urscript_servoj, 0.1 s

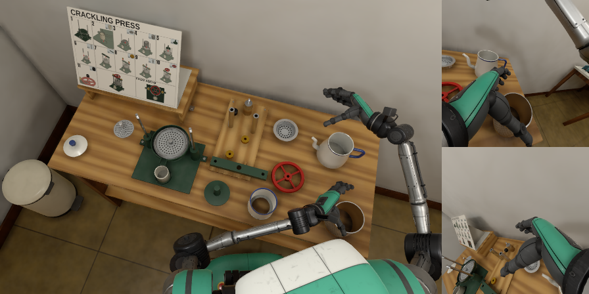R joints 31 46 -11 97 84 -50 42, 589 -218 324, 16 89 -43, 98 -18 1, 96, tips 15 -12 123, 21 106 124, 4 106 125, -13 107 122, -28 104 102. L joints 34 7 -75 104 14 -43 88, 293 -286 159, -27 -78 -56, -94 33 0, 96, tips 15 33 111, 20 -124 111, 3 -122 113, -14 -110 114, -30 -95 104. Torso joints 310. Base. Camera 92 147 1202, 39 -2 -92, -5 -100 0
servoj([0.5333, 0.8007, -0.1865, 1.6864, 1.4690, -0.8779, 0.7246]) # right
rq_move(0) # right
set_thumb([0.015, -0.012, 0.123]) # right
set_index([0.021, 0.106, 0.124]) # right
set_middle([0.004, 0.106, 0.125]) # right
set_ring([-0.013, 0.107, 0.122]) # right
set_little([-0.028, 0.104, 0.102]) # right
servoj([0.5908, 0.1158, -1.3040, 1.8111, 0.2392, -0.7435, 1.5299]) # left
rq_move(0) # left
set_thumb([0.015, 0.033, 0.111]) # left
set_index([0.020, -0.124, 0.111]) # left
set_middle([0.003, -0.122, 0.113]) # left
set_ring([-0.014, -0.110, 0.114]) # left
set_little([-0.030, -0.095, 0.104]) # left
set_torso([0.310])
set_base([0.000, 0.000, 0.0000])

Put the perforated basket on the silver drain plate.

set_thumb([0.015, 0.036, 0.106]) # left
set_index([0.021, -0.129, 0.107]) # left
set_middle([0.003, -0.130, 0.109]) # left
set_ring([-0.013, -0.130, 0.105]) # left
set_little([-0.032, -0.123, 0.086]) # left
set_base([0.000, 0.000, 0.0001])
